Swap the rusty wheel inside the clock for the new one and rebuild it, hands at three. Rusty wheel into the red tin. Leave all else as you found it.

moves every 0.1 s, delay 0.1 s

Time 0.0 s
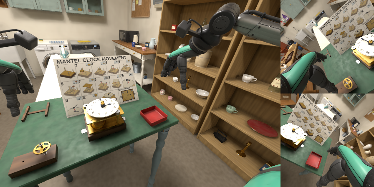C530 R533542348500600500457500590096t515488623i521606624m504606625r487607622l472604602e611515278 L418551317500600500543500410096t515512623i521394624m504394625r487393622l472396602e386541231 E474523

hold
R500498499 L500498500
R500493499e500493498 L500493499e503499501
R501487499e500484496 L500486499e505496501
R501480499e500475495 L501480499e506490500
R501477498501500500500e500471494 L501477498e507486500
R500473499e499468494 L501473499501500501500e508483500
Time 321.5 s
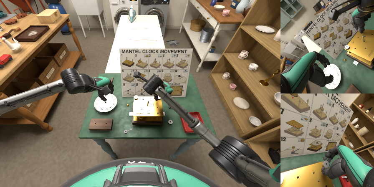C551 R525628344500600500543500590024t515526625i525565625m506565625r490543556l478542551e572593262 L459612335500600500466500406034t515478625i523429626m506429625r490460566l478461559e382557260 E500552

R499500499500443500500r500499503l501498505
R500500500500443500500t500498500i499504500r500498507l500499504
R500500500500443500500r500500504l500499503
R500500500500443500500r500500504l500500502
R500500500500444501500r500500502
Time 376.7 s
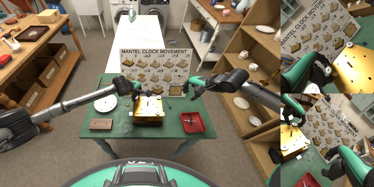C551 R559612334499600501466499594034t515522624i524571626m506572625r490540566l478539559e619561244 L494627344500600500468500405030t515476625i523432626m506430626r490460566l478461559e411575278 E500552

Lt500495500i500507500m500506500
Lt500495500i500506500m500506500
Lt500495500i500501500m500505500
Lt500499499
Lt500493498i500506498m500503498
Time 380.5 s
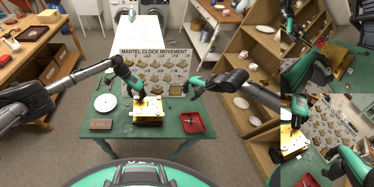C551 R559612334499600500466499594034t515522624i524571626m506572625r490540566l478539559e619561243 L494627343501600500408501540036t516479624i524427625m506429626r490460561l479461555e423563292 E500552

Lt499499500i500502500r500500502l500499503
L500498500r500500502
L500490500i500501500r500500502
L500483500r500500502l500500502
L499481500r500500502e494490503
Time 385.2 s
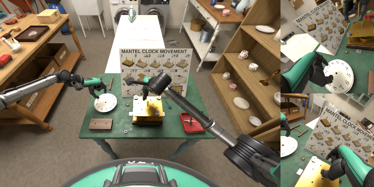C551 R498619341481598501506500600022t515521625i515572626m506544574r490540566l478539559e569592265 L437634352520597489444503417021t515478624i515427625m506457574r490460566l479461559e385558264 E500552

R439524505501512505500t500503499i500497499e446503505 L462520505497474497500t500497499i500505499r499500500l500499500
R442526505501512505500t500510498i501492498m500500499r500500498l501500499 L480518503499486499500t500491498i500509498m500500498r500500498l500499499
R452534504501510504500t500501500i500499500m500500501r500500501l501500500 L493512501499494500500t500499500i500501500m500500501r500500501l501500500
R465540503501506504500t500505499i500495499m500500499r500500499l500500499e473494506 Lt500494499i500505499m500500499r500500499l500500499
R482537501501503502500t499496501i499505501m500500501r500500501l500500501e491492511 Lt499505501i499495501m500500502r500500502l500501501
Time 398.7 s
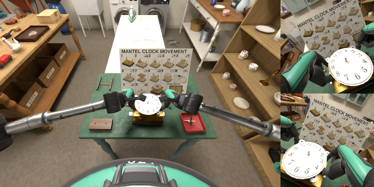C551 R527628332471595506500494600016t516525624i515568625m506543574r490540566l479539560e611568256 L491626332526596505500505400016t516475624i515431625m506457574r490459566l478461559e400572271 E500552

hold
hold
R504500500i500501500 L497500500
R507500500 L494500500
R508500500 L492500500
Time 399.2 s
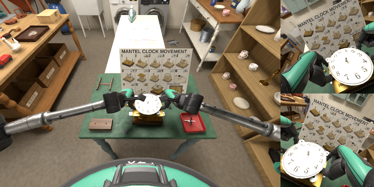C551 R529628332471595506500494600017t515524624i515569625m506543574r490540566l479539560e612567256 L490626332526596505500505400016t516475624i515431625m506457574r490459566l478461559e399571271 E500552

R508498500 L493498499
R507492499 L494492500
R505486499 L495485500e493491501
R502480500 L498479500e494490503
R500478500 L500479500e496491504
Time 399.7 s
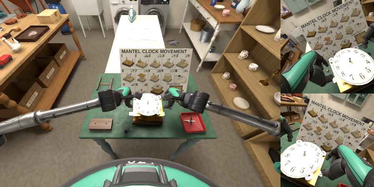C551 R531623332471595506501494600017t515524624i515569625m506543574r490540566l479539560e614564255 L488621332526596505500505400016t516475624i515431625m506457574r490459566l478461559e396568271 E500552

R500485500 L500486500
hold
R500499500
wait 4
Lt500504501i500494501
L500499500t499515502i499483502
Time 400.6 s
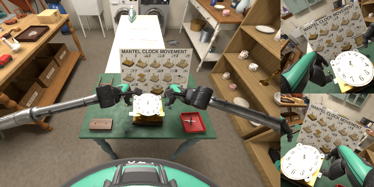C551 R532619332471595506500494600017t515524624i515569625m506543574r490540566l479539560e615562255 L488618332526596505500505400018t515476624i515430626m506457574r490459566l478461559e396567271 E500552

Lt500524502i500475501
Lt500531498i500471497
Lt500523497
Lt500514497i501488497
Li501496499
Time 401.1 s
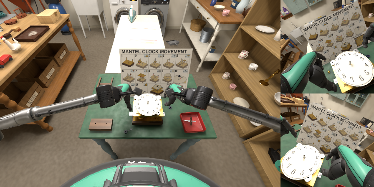C551 R532619332471595506500494600017t515524624i515569625m506543574r490540566l479539560e615562255 L488618332526596505500505400069t515510624i515396624m506457574r490459566l478461559e396567271 E500552

hold
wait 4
L495510482499498504500t500498501i500508502
L491522464498497509500t500492502i500514502
L489535454498496512500t500489501i500517497
L489543454497496513500t500487501i500512494e505516489
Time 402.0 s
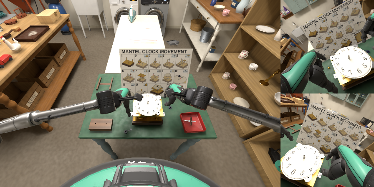C551 R532619332471595506500494600017t515524624i515569625m506543574r490540566l479539560e615562255 L485623323518598504503503400062t515508624i515405626m506457574r490459566l478461559e395570268 E500552

L489547456497496512500i500510486e508517489
R500500500 L490545462497496511500i500511485e509517489
L493537474498497508500t500499497i501510489e508515491
L497527486t500495493i501510495e507510495
L499514495t500491486i500503499
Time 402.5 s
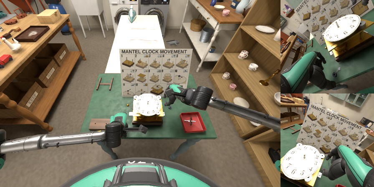C551 R532619332471595506500494600017t515524624i515569625m506543574r490540566l479539560e615562255 L480645305501600500509500400041t515496624i516425608m506457574r490459566l478461559e399578263 E500552

L500504499t501489484i501505500
Lt501490487
Lt501490494
Lt500497500i500502500
Lt499498500i500504499m500500499r500500499l500500499
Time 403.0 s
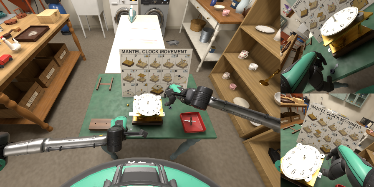C551 R531619332471595506500494600017t515524624i515569625m506543574r490540566l479539560e615562255 L480647304501600500509500400021t516480607i517431608m506457574r490459566l478461559e399578263 E500552

Lt500498499i499500500m500500501r500500501l501500500
Lt501496499i500499500
Lm500500501r500500501l500500501
Li500499500
hold
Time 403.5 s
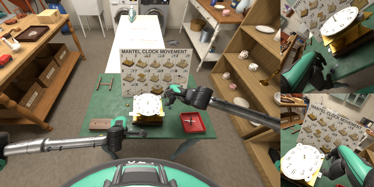C551 R531619332471595506500494600017t515524624i515569625m506543574r490540566l479539560e615562255 L479647304501600500509500400017t517476607i517431608m506457575r490459566l479461560e399578263 E500552

hold
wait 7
L500508499500489500500
L500515498500479500500
L500516498500482500500
L500513500
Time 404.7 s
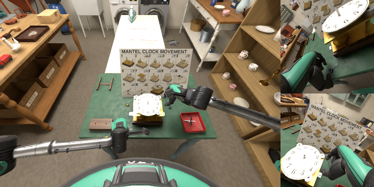C551 R532619332471595506500494600017t515524624i515569625m506543574r490540566l479539560e615562255 L479651304501600500528500404017t517476607i517431608m506457575r490459566l478461560e404583261 E500552

L500512500
L500511499t500497500i500503500
L500506500t500495499i500505500
hold
L500500500t500497500i500505500
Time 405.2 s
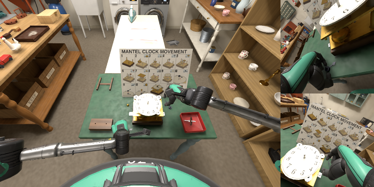C551 R532619332471595506500494600017t515524624i515569625m506543574r490540566l479539560e615562255 L480656304500600500529500404011t517472606i517435608m506457574r490459566l478461560e406584261 E500552

Lt500498500i500505500
Li500505500
Lt500498500i500505500
Lt500497500i500505500
Lt500500499i500501499
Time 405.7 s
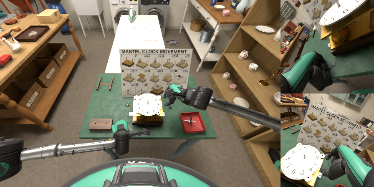C551 R532619332471595506500494600017t515524624i515569625m506543574r490540566l479539560e615562255 L479656304500600500529500404006t517470607i518441608m506457574r490459566l478461560e406584261 E500552

Lt501498498i501502498m500500497r500500498l501500498
Lt501497498r500500497
Lt501496499i501504499m500500497l501500497
Lm500500497r500500497
Lm500500497r500500497l500500498
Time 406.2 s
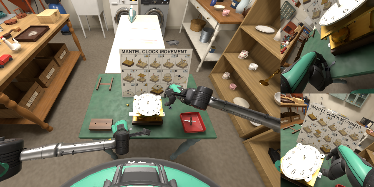C551 R532619332471595506500494600017t515524624i515569625m506543574r490540566l479539560e615562255 L479656304500600500529500404005t518468606i519440608m507457570r490460563l479461557e406584261 E500552

Lt499498499m500500497l500500498
Lm500500497r500500497l500500498
R509497501500496497500 L500496500
R526492503500490491500 L500488500m500500497r499499497l500499498
R544487505500484486500 L502476502e496494507
